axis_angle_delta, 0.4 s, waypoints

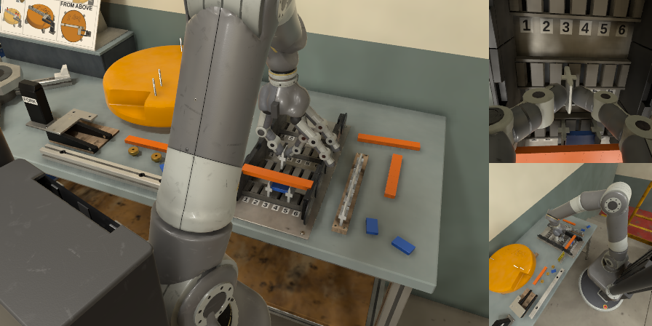R 515 115 81, 2 -8 -100, 25 -96 9, 3, tips 0 -15 175, 30 115 165, 0 11 178, -30 115 165. Base. Camera -173 -279 672, 62 47 -63, 60 -80 0

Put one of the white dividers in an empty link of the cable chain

position: 0.0 0.1 -0.6; rotation: -0.97 -0.25 0.00 0.7; gripper: 0.0; thumb: 0.0 0.1 0.0; index: 0.0 0.0 0.0; middle: 0.0 -0.2 0.0; ring: 0.0 0.0 0.0
base: 0.0 0.0 0.0
